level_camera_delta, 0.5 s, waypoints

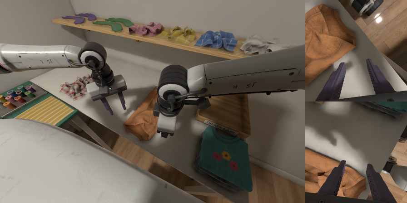R 55 395 193, 4 99 10, -23 11 -97, 50. L -168 396 290, 0 100 0, -87 0 -50, 51. Base. Head 24 49. Camera 1279, 0 76 65, 100 0 0

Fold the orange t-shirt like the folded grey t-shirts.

R426555499500530513500 L527556467502438492500 B500500500
